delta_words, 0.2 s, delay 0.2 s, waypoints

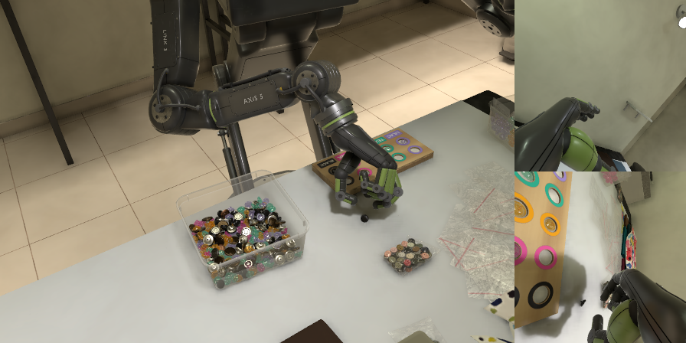R 124 568 592, -20 81 -54, 96 6 -27, 12, tips 17 28 107, 17 66 108, 6 43 74, -10 40 66, -22 39 59. L 293 212 619, -79 11 -60, -57 22 79, 96, tips 15 12 123, 21 -106 124, 4 -106 125, -13 -107 122, -28 -104 102. Camera 602, -5 62 78, 100 9 0

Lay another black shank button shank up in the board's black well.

R right 1 down 11 tipnear 8 cw 9 open 1t500500499i500500500m500500499r500500499l500500500 L right 0 tipaway 0
